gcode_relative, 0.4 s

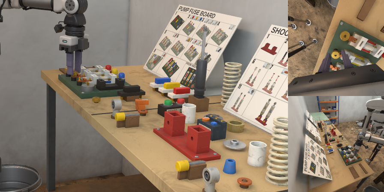R 565 -92 826, 0 0 -100, 100 5 0, 33. Base. Camera -728 -1085 1208, 84 46 -28, 50 -87 6

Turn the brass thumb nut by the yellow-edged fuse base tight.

G91 G1 X0.0 Y0.2 Z-0.4 A0.2 B0.0 C51.3 S33.4
